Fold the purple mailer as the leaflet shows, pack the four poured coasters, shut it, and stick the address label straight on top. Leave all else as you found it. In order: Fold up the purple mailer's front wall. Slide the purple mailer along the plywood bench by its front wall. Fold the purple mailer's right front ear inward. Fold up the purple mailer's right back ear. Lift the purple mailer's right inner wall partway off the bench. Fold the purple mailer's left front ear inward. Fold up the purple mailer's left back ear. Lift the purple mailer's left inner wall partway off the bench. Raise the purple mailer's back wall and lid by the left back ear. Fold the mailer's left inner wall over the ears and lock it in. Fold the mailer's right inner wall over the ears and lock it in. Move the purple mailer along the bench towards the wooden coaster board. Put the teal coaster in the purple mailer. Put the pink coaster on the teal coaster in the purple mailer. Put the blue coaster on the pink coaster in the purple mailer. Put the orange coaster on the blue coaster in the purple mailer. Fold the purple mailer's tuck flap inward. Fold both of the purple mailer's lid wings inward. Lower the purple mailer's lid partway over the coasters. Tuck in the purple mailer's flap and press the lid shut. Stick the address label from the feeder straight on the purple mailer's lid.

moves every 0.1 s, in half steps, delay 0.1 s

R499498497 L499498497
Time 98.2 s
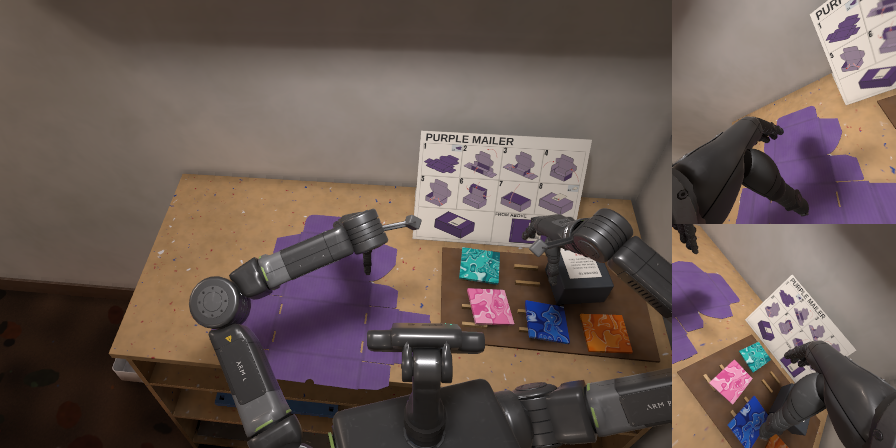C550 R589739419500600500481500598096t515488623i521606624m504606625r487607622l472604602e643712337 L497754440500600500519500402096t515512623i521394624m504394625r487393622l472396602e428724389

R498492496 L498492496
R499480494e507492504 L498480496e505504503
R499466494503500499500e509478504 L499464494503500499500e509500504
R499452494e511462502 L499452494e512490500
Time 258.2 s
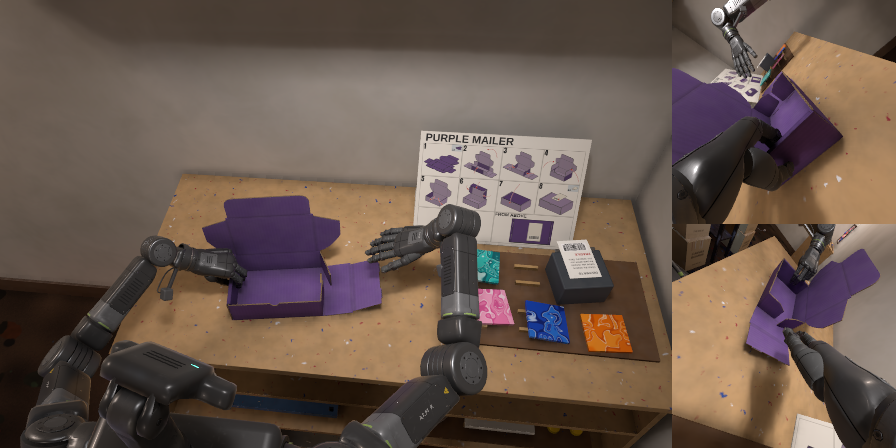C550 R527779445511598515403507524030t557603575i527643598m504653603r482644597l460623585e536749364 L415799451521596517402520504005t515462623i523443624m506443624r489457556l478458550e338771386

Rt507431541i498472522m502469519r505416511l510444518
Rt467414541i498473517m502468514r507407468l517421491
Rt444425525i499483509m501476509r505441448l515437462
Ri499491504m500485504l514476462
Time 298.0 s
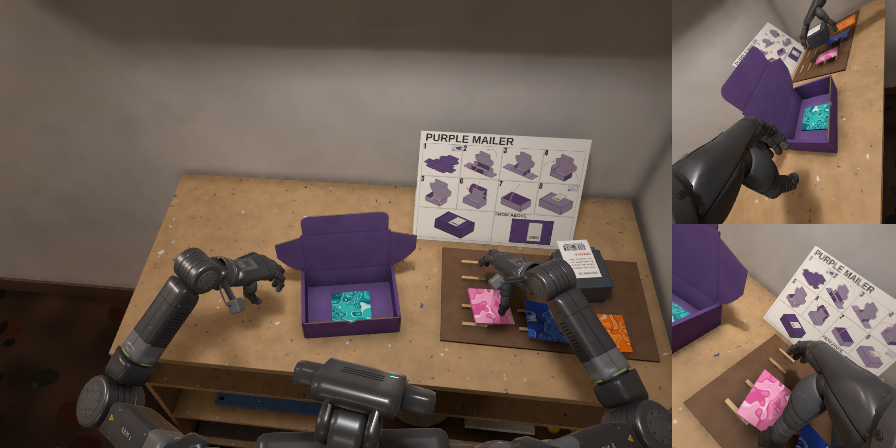C550 R573781427481598502490496599096t515481619i521613620m504614621r487614618l472611597e615756333 L443766421507600506420509441037t515479625i521428625m504427625r488427622l472425609e373756356

hold
R499498497
hold
R499502497
R498526499
R498554499500502500500
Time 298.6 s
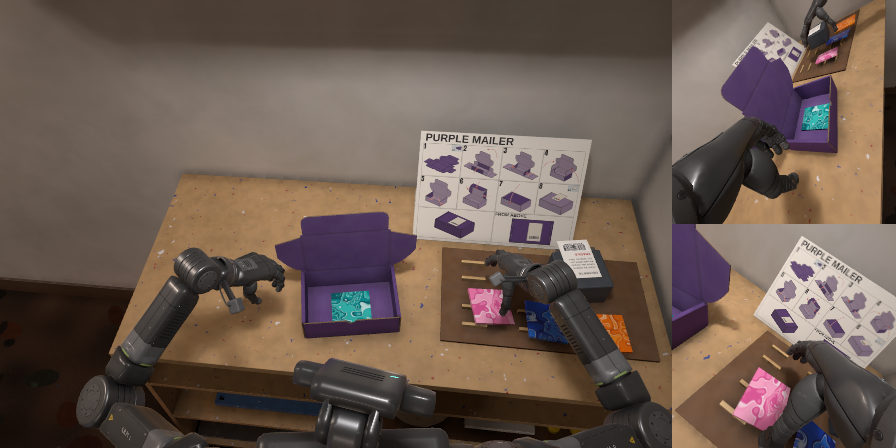C550 R575781428480598503497496600096t515481619i521613620m504614621r487614618l472611597e615756332 L443766421507600506420509441037t515479625i521428625m504427625r488427622l472425609e373756356

R498572499499502502500
R501570498
R501554498
R498540499
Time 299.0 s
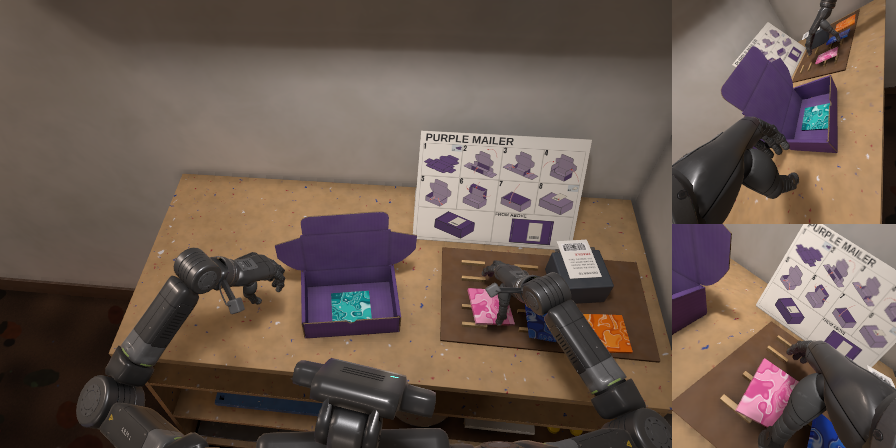C550 R575794428480598503498497600096t515481619i521613620m504614621r487614618l472611597e614760330 L443766421507600506420509441037t515479625i521428625m504427625r488427622l472425609e373756356

R498530499
R499526497
R499516497
hold
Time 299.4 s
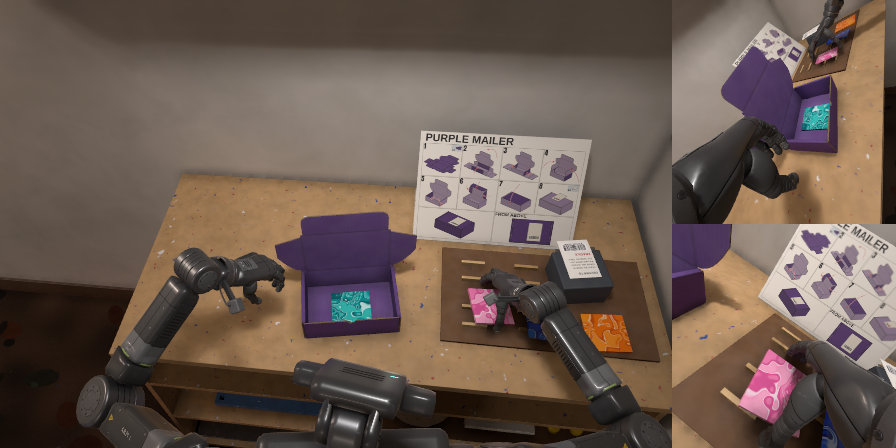C550 R575801428479598503498497600096t515481619i521613620m504614621r487614618l472611597e613763329 L443766421507600506420509441037t515479625i521428625m504427625r488427622l472425609e373756356

hold
hold
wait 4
R499496502t500505503i500495503m500494503r500494503l500490507
Rt500510505i500490505m500488504r500489504l501486509
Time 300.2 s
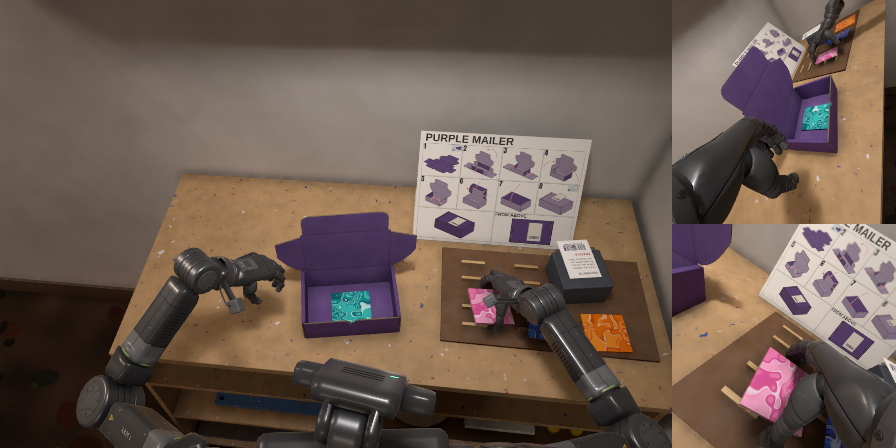C550 R575802428480598503498497600096t515481619i521613620m504613622r487614618l472611598e613763329 L443766421507600506420509441037t515479625i521428625m504427625r488427622l472425609e373756356

R498498499t500511505i500489505m500488503r500488503l501488507
Rt500510503i500489503m500489501r500490501l501493503
Ri500492501m500495500
Rt501500500i500498501m500499500r500499500
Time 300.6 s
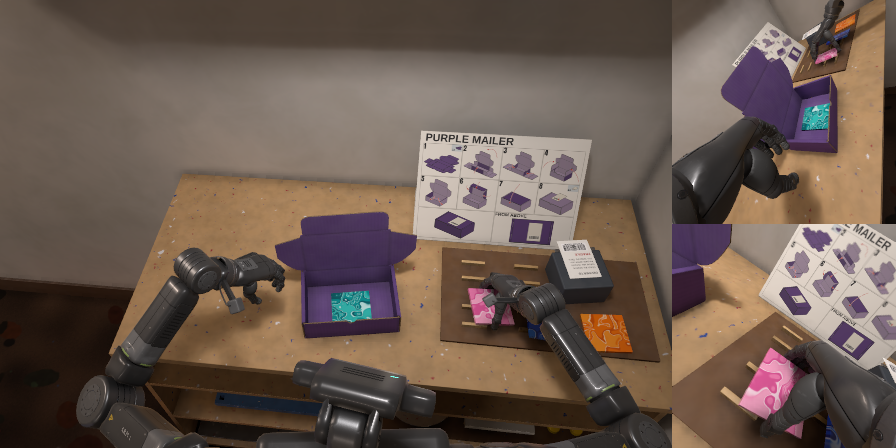C550 R575802428480598503498497600096t515490623i521601625m504600625r487600621l473596606e613763329 L443766421507600506420509441037t515479625i521428625m504427625r488427622l472425609e373756356

Rt500508502i500497501m500499500r500498500l499501500
Rt500515504i500494502m500498501
Rt500517504i500492502m500497501
Rt500519504i500490501m500493500r500497501l500499501
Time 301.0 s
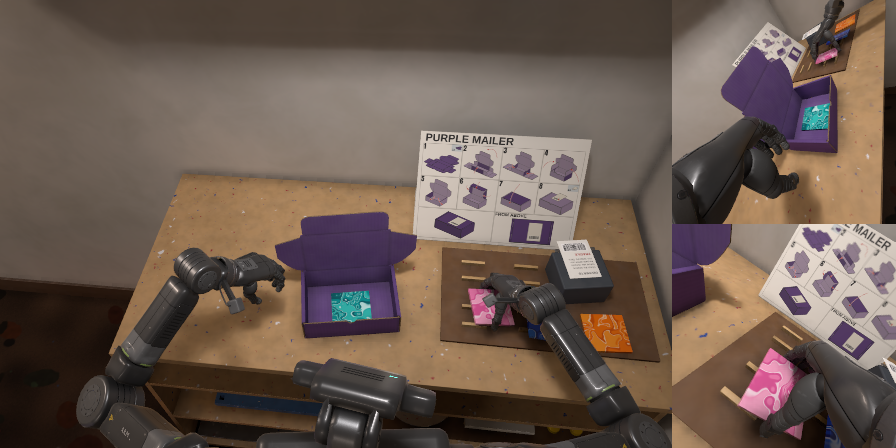C550 R575802428480598503498497600095t515490624i521601626m504600625r487600621l472597606e613763329 L443766421507600506420509441037t515479625i521428625m504427625r488427622l472425609e373756356

Ri500489501l501497501
hold
Rt499518503
Rr500498500
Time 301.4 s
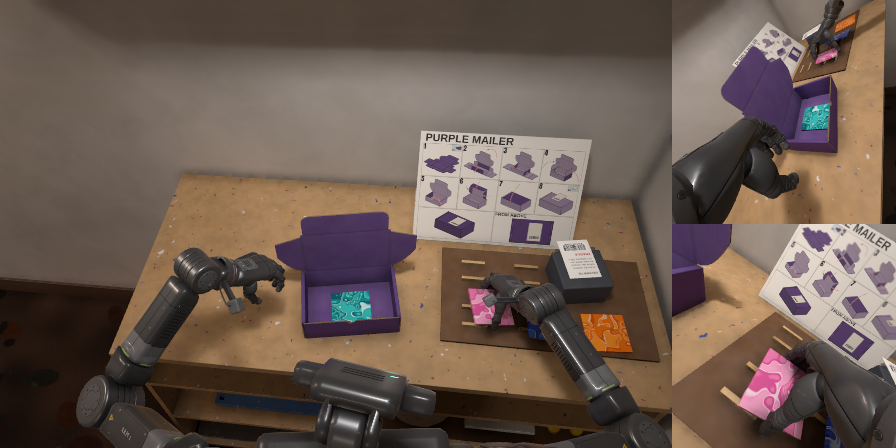C550 R575802428480598503498497600094t515490624i521599625m504599625r487599621l473591608e613763329 L443766421507600506420509441037t515479625i521428625m504427625r488427622l472425609e373756356

hold
hold
R498490499
R498480499
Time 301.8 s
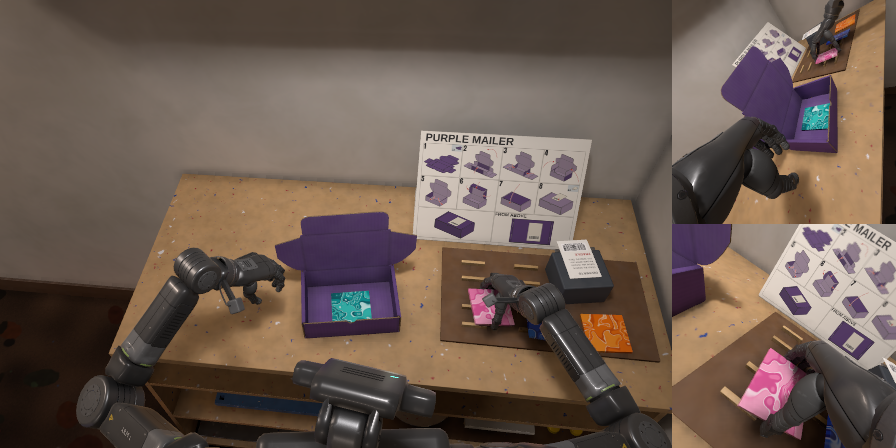C550 R575802428480598503498497600094t515490624i521599625m504599625r487599621l473591609e613763329 L443766421507600506420509441037t515479625i521428625m504427625r488427622l472425609e373756356

R500462500
R499448497
R493440496501492498500
R485440497503482499500
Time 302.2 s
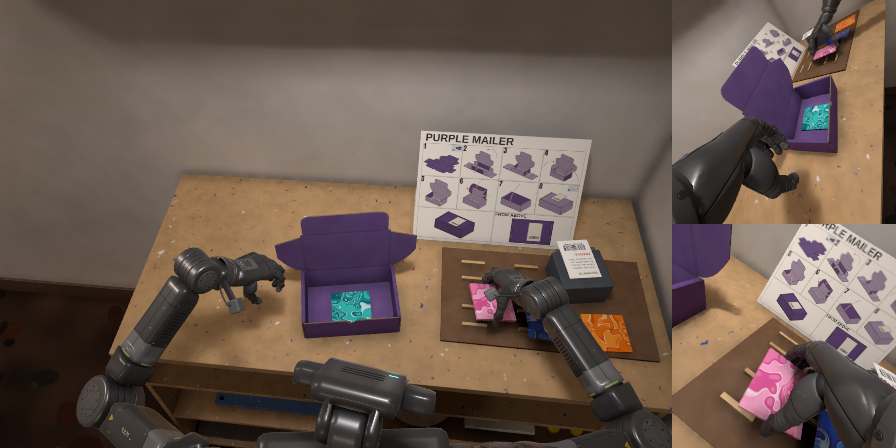C550 R574795428480598503498497600094t515490624i521599625m504599625r487599621l473591609e614761330 L443766421507600506420509441037t515479625i521428625m504427625r488427622l472425609e373756356

R476454496504472498500
R472470496504466498500
R469480497502462497500
R469482497503462495500
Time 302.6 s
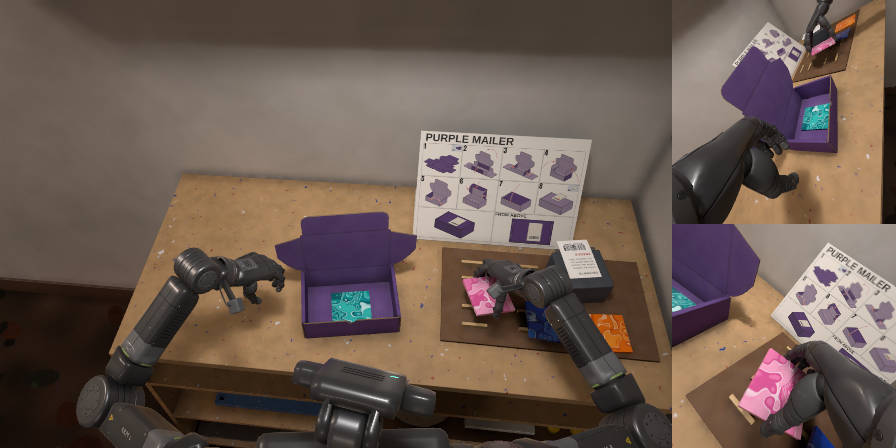C550 R570787427481598501478495597094t515490624i521599625m504599625r487599621l473591608e614759332 L443766421507600506420509441037t515479625i521428625m504427625r488427622l472425609e373756356

R467482495505462496500
R467480495505462496500
R468480494504462498500r501497501
R468480494504462498500
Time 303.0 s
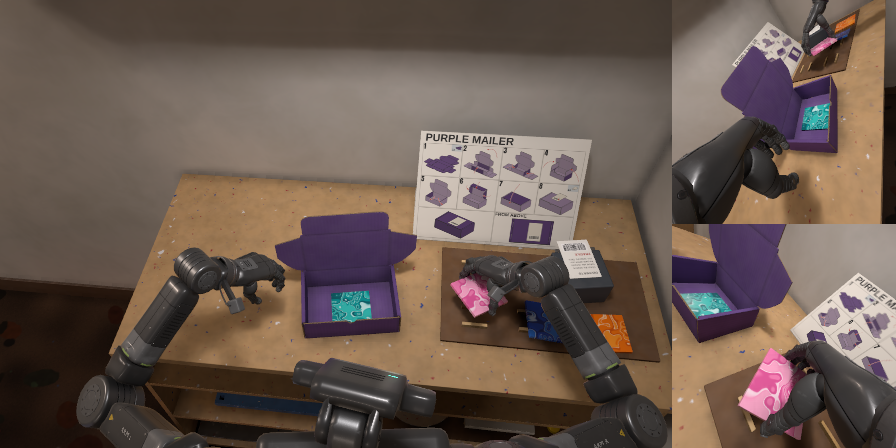C550 R563783427484599499449493586094t515490624i521599625m504599625r487600621l473591608e612759338 L443766421507600506420509441037t515479625i521428625m504427625r488427622l472425609e373756356

R468482494505462496500
R467480495505462496500
R469480497505462496500r500498500
R467480495503462495500
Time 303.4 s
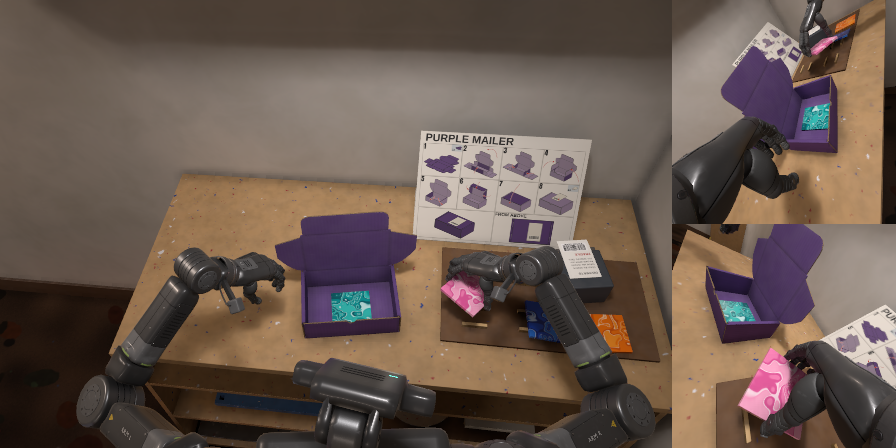C550 R557780426487599498430492571094t515490624i521599625m504599625r488599622l473592608e609759342 L443766421507600506420509441037t515479625i521428625m504427625r488427622l472425609e373756356

R458484494503462495500
R447486494504462498500
R435490494504462498500
R429494495505462496500
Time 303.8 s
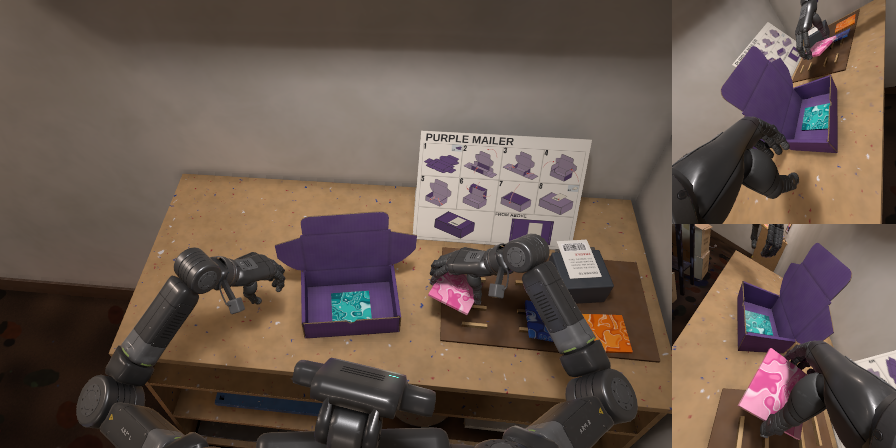C550 R549778426490599498414493550094t515490624i521599625m504599625r488600621l473592608e604760350 L443766421507600506420509441037t515479625i521428625m504427625r488427622l472425609e373756356

R425494494505462496500
R424494496503462495500
R424494496503464495500
R418494497505466496500
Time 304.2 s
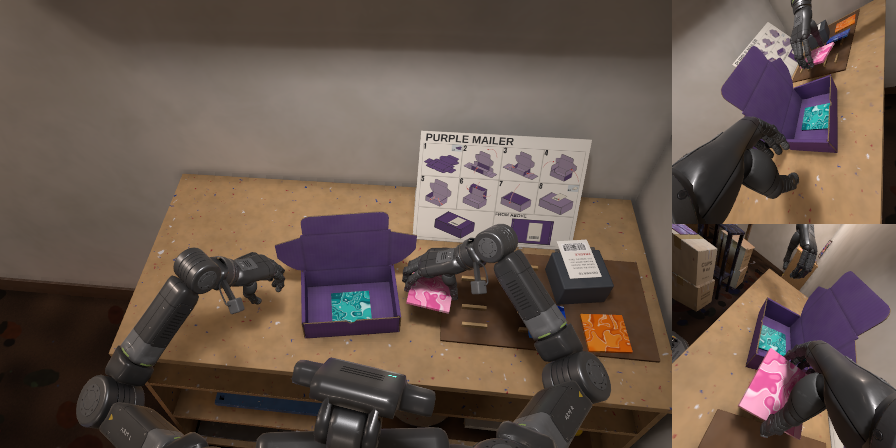C550 R534777425494600498403495525094t515490624i521599625m504599625r488600621l473592608e596761360 L443766421507600506420509441037t515479625i521428625m504427625r488427622l472425609e372756356

R410498504504472498500
R399502509503480499500
R391504513501486498500
R390504515503486499500
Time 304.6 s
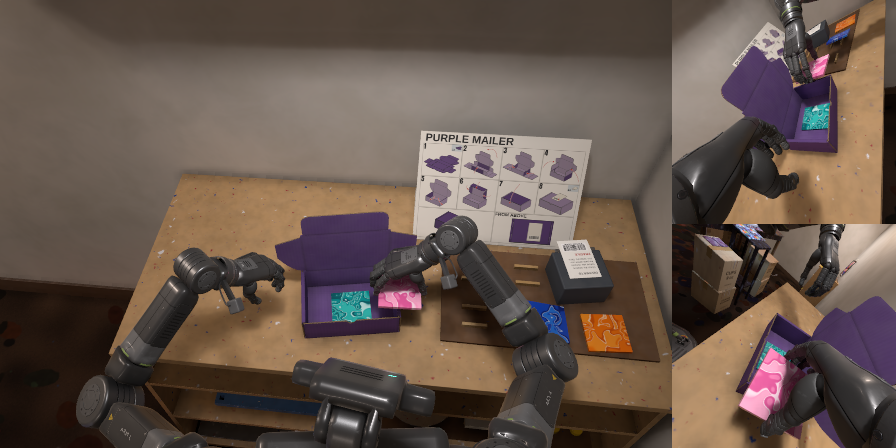C550 R515778427496600499400496507094t515490624i521599625m504599625r488600621l473592608e584761369 L443766421507600506420509441037t515479625i521428625m504427625r488427622l472425609e372756356

R390504515503486499500
R399504513503486499500
R435500508
R476498501
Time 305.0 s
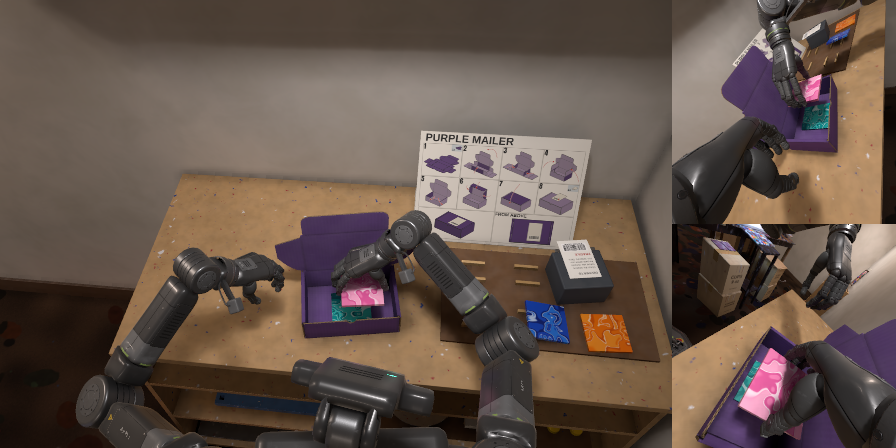C550 R494779430497600500400497498094t515490624i521599625m504599625r488600621l473592608e567759378 L442766421507600506420509441037t515479625i521428625m504427625r488427622l472425609e372756356

hold
hold
hold
hold
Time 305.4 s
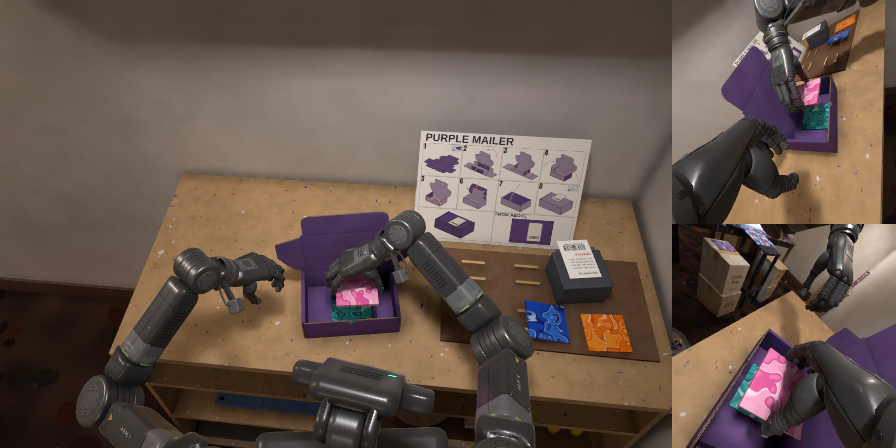C550 R493779430497600500400497498094t515490624i521599625m504599625r488600621l473592608e564759379 L443766421507600506420509441037t515479625i521428625m504427625r488427622l472425609e372756356

R503498499
R504498498
hold
hold
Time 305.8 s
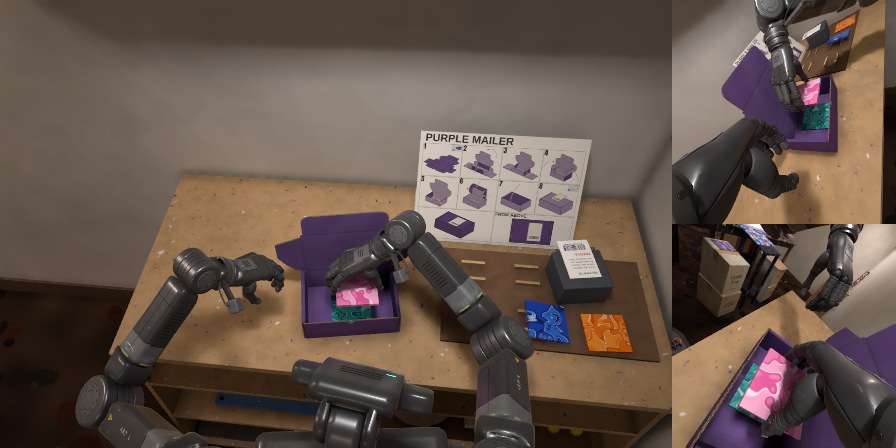C550 R493780430497600500400497498094t515490624i521599625m504599625r488600621l473592608e564759379 L443766421507600506420509441037t515479625i521428625m504427625r488427622l472425609e372756356

hold
R491520503
R481546507e484510499
R480564506500498500500e484518495
R489566502
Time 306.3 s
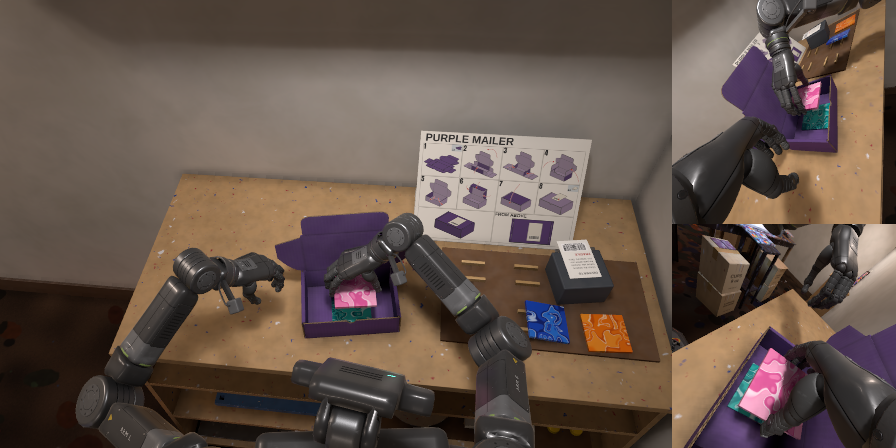C550 R491784431497600500400497498094t515490624i521599625m504599625r488600621l473592608e563760379 L443766421507600506420509441037t515479625i521428625m504427625r488427622l472425609e372756356

R496568500
R501566498
R501548498
R502530497
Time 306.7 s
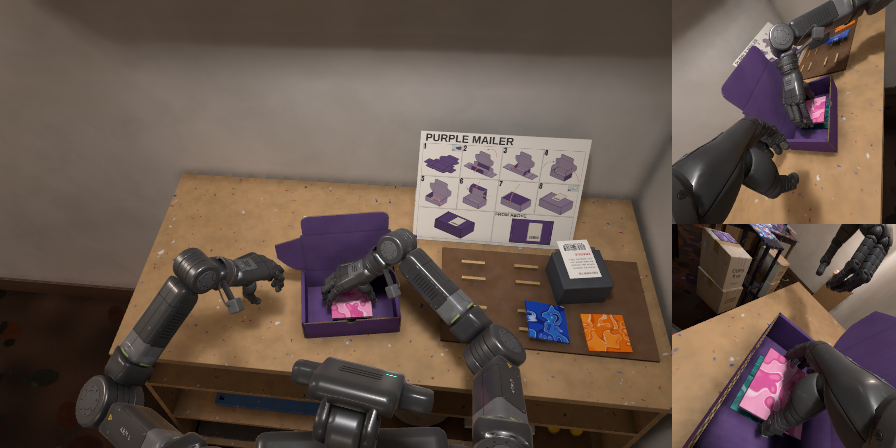C550 R489798432497600500400497497094t515490624i521599625m504599625r488600621l473592608e561765377 L443766421507600506420509441037t515479625i521428625m504427625r488427622l472425609e372756356

R501514498
R502512497
R501506498
hold
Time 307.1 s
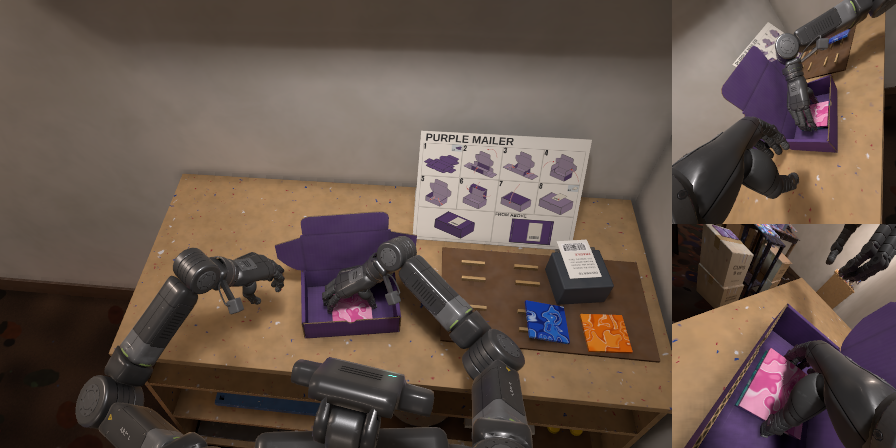C550 R489803432497600500400497497094t515490624i521599625m504599625r488600621l473592608e561767375 L443766421507600506420509441037t515479625i521428625m504427625r488427622l472425609e372756356

R501498498
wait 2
Rt500509502i500496500m501497500r500499500l500501500
Rt500501500i500500501m500500501r500500501l500501500
Rt500499500i500501500m500501500r500501500
Rt500499500i500501500m500502500r500502500l500501500
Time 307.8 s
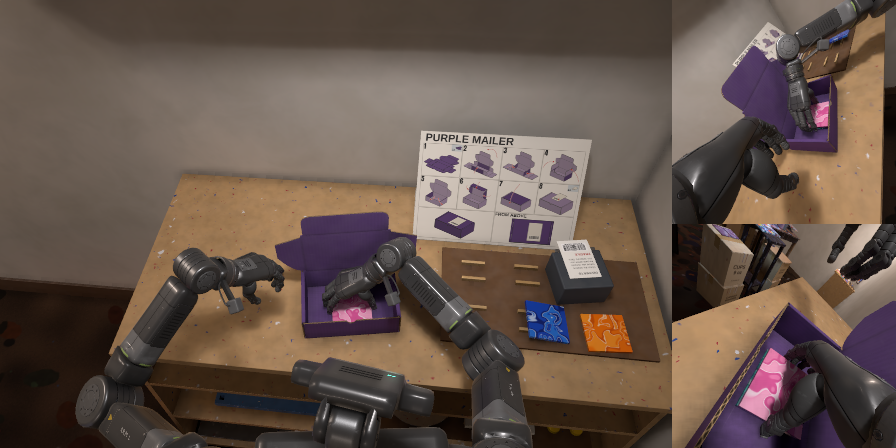C550 R489804432497600500400497497096t515489623i521600625m504600625r488600621l473593608e561768375 L443766421507600506420509441037t515479625i521428625m504427625r488427622l472425609e372756356

Rt500499500i500502500m500502500r500503500l500503499
Rt500499500i500503500m500503500r500503500l500503499
Rt500493497i500508497m500508498r500508498l500509495
Rt500491495i500510495m500511496r500511496l499515491
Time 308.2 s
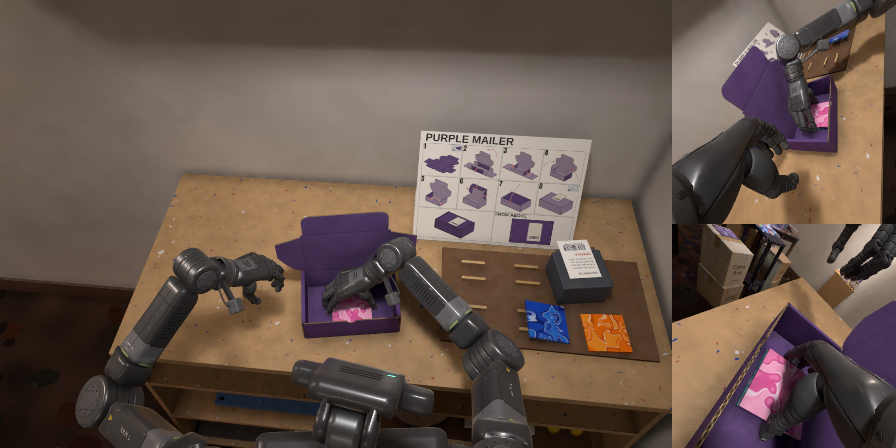C550 R489804432497600500400497497096t515487623i521603625m504603625r488603622l473595607e561768375 L443766421507600506420509441037t515479625i521428625m504427625r488427622l472425609e372756356

Rt500494497i500508496
Rt500499498i500506496r500504498l499510493
Rt501501500i500504497
Ri500504497l499503498
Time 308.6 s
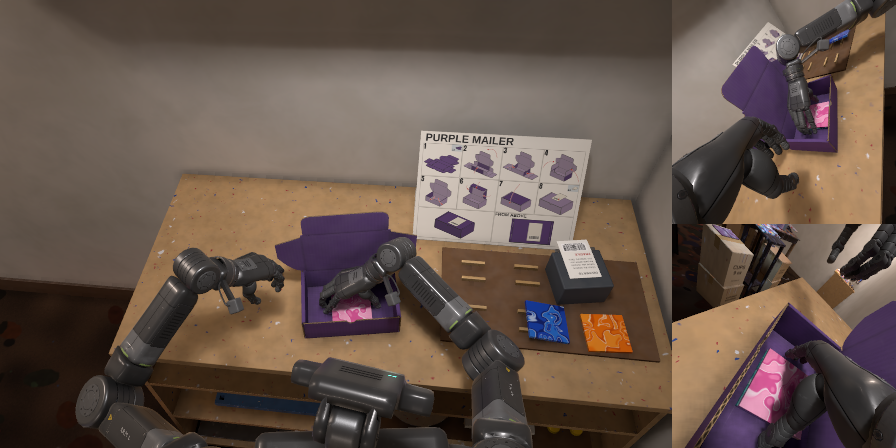C550 R489804432497600500400497497096t515480619i521609623m504613622r487614618l473607601e561768375 L443766421507600506420509441037t515479625i521428625m504427625r488427622l472425609e372756356

Ri500504497l499503498
Ri500504497
Rt499500500i500504497l499503498
Ri500504497
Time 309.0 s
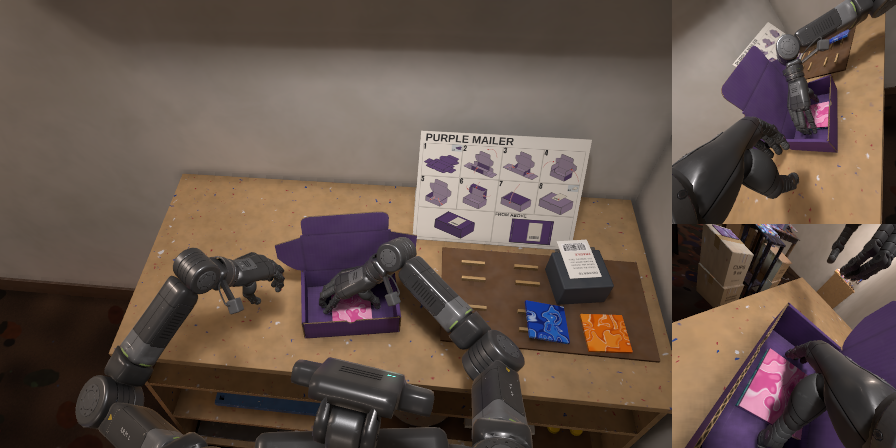C550 R489804432497600500400497497096t516481619i521609623m504613621r487614618l472610599e561768375 L443766421507600506420509441037t515479625i521428625m504427625r488427622l472425609e372756356

R501490498i500504497l500501499
R501476498
R501446498
R502414497
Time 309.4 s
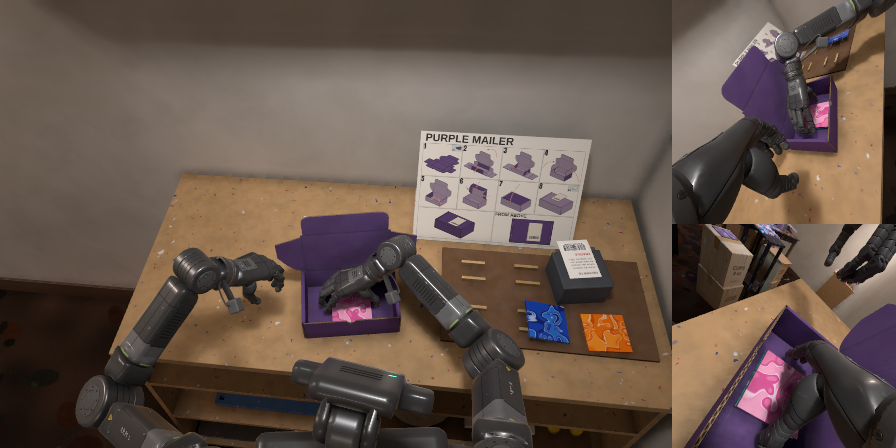C550 R489801432497600500400497497096t515481619i520609623m504613621r487614618l472611598e561767376 L443766421507600506420509441037t515479625i521428625m504427625r488427622l472425609e372756356

R513396494
R533400490
R562424485
R589456484499502502500
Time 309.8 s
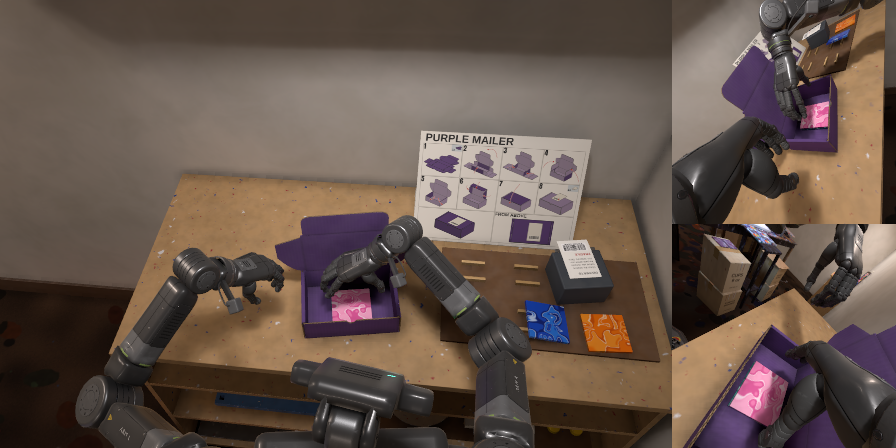C550 R493782431497600501400497497096t515481619i520609623m504613621r487614618l472611597e564761378 L442766421507600506420509441037t515479625i521428625m504427625r488427622l472425609e372756356

R607482481
R613492480e580500464
R613490480499500502500
R612492482499502502500
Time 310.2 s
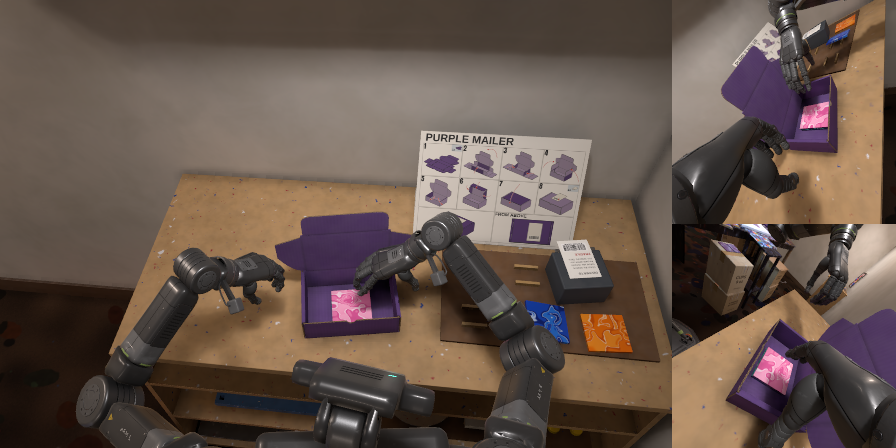C550 R514778427496600501400496498096t515481619i520609623m504614621r487614618l472611597e578760373 L443766421507600506420509441037t515479625i521428625m504427625r488427622l472425609e372756356

R613494487501502503500
R612498496501504506500
R614502500500504507500
R615504503500506507500
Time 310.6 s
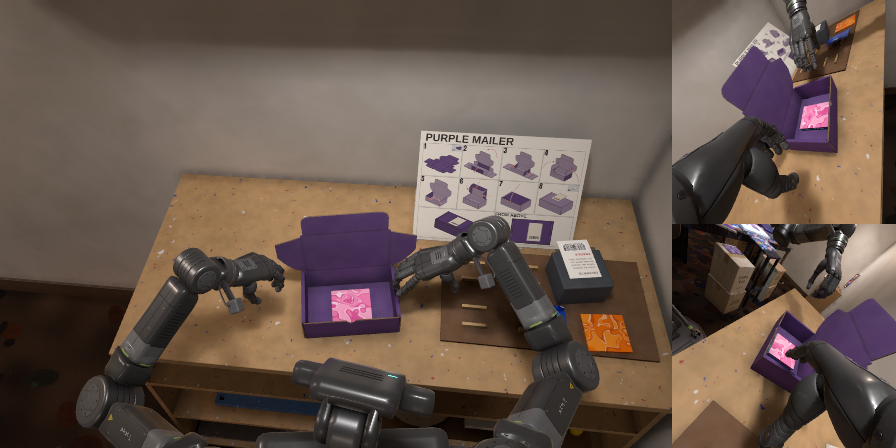C550 R539778425492600501400492500096t515481619i520609623m504614621r487614618l472611597e594759362 L443766421507600506420509441037t515479625i521428625m504427625r488427622l472425609e372756356

R614502500500506507500
R612502492501506506500
R611502483501506506500
R611502479501506506500
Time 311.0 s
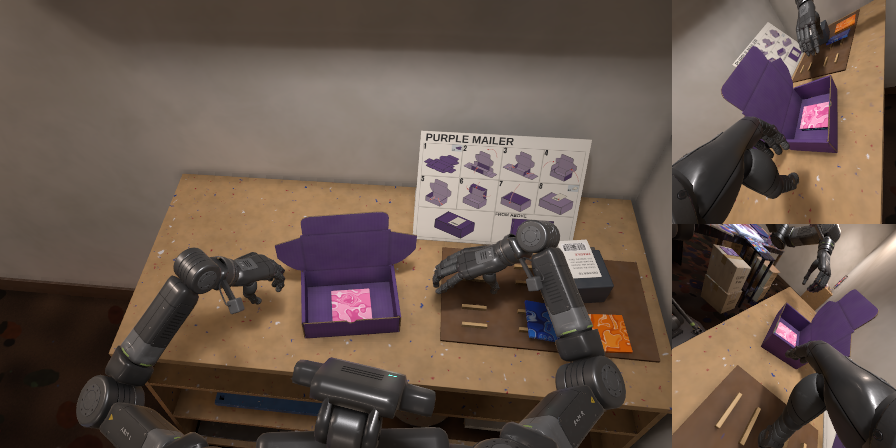C550 R559778425488599502401487504096t515481619i520609623m504614621r487614618l472611597e601758356 L443766421507600506420509441037t515479625i521428625m504427625r488427622l472425609e372756356

R610500478500504507500e537480462
R610500478500504507500
R612500477501506506500
R612502477501506506500
